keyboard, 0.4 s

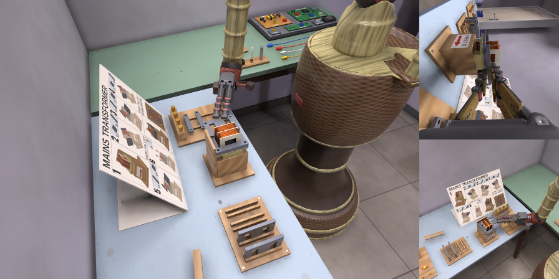R 3 552 604, -17 -1 -98, 1 -100 1, 8. Base. Camera 680, -4 73 68, 100 6 0

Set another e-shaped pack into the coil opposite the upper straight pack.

> d8 f2 s21 x7
